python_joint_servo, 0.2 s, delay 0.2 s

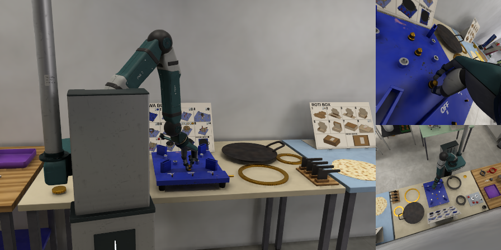R joints 66 37 138 -32 0, 241 -374 884, 0 0 -100, 40 -92 0, 8, tips 9 32 125, 22 63 125, 7 45 70. Torso joints 708. Base. Camera -1115 63 1464, 92 -29 -26, -29 -96 3
arm.servo_j([1.157, 0.639, 2.410, -0.552, -0.001])
arm.gripper.move(0.008)
arm.move_thumb(0.009, 0.032, 0.125)
arm.move_index(0.022, 0.063, 0.125)
arm.move_middle(0.007, 0.045, 0.070)
torso.move(0.708)
base.move(0.000, 0.000, 0.000)

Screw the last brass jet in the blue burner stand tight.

arm.gripper.move(0.000)
arm.move_thumb(0.015, 0.051, 0.122)
arm.move_index(0.022, 0.044, 0.120)
arm.move_middle(0.007, 0.045, 0.069)
